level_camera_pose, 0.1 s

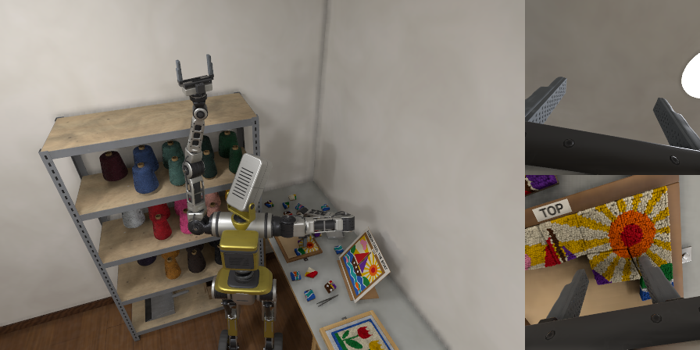R 206 1428 1328, 2 100 -6, 28 -6 -96, 64. L -265 318 1200, 4 -100 -9, -85 1 -52, 110. Base. Camera 1473, -2 58 82, 100 3 0
R551857582502600494528494404064 L434579550504400491415501448110 B500500500

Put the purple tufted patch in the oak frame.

R553852583501600500528499404064
